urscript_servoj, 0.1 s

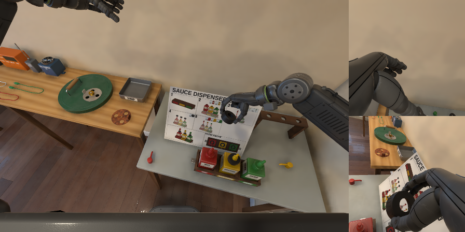R joints 31 63 -34 118 87 -63 7, 435 -194 328, -24 27 -93, 78 62 -2, 42, tips 13 10 104, 20 64 105, 6 64 105, -8 36 47, -18 35 43. L joints 75 52 -43 106 82 -65 75, 561 143 611, 7 -81 -58, -99 -11 2, 81, tips 13 10 103, 18 -89 104, 3 -89 105, -11 -90 102, -24 -88 86. Torso joints 929. Base. Head 0 55. Camera 127 0 768, 57 0 -82, 0 -100 0
servoj([0.5333, 1.1062, -0.5867, 2.0576, 1.5194, -1.1036, 0.1139]) # right
rq_move(123) # right
set_thumb([0.013, 0.010, 0.104]) # right
set_index([0.020, 0.064, 0.105]) # right
set_middle([0.006, 0.064, 0.105]) # right
set_ring([-0.008, 0.036, 0.047]) # right
set_little([-0.018, 0.035, 0.043]) # right
servoj([1.3048, 0.9162, -0.7475, 1.8451, 1.4362, -1.1342, 1.3010]) # left
rq_move(0) # left
set_thumb([0.013, 0.010, 0.103]) # left
set_index([0.018, -0.089, 0.104]) # left
set_middle([0.003, -0.089, 0.105]) # left
set_ring([-0.011, -0.090, 0.102]) # left
set_little([-0.024, -0.088, 0.086]) # left
set_torso([0.929])
set_base([0.000, 0.000, 0.0000])
set_head([0.0010, 0.9595])

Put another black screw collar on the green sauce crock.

servoj([0.2875, 1.1784, -0.4428, 2.0260, 1.5875, -1.1498, -0.3264]) # right
rq_move(170) # right
set_thumb([0.014, 0.025, 0.102]) # right
set_index([0.019, 0.056, 0.104]) # right
set_middle([0.005, 0.057, 0.103]) # right
set_ring([-0.008, 0.035, 0.048]) # right
servoj([1.3055, 0.9163, -0.7474, 1.8456, 1.4359, -1.1348, 1.3018]) # left
set_base([0.000, 0.000, -0.0006])
